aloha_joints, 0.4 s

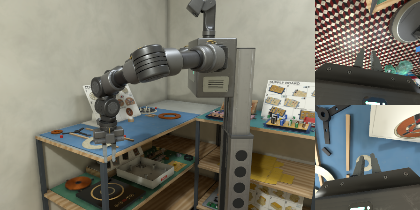R joints 89 18 -115 75 -62 -7 -16, 635 -204 901, 20 -6 -98, -28 -96 0, 19. L joints 90 51 -111 97 -69 -3 -115, 499 400 913, 0 0 -100, -94 -35 0, 20. Torso joints 811. Base. Camera 304 1315 1312, 1 -98 -20, -100 -1 -1
[1.564, 0.896, -1.932, 1.692, -1.205, -0.048, -2.000, 0.18, 1.548, 0.313, -1.999, 1.301, -1.088, -0.117, -0.280, 0.17, 0.811, 0.000, 0.000, 0.000]

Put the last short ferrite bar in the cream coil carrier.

[1.564, 0.896, -1.932, 1.692, -1.206, -0.048, -2.000, 0.18, 1.536, 0.100, -2.044, 1.088, -0.908, -0.122, -0.618, 0.17, 0.811, 0.000, 0.000, 0.000]
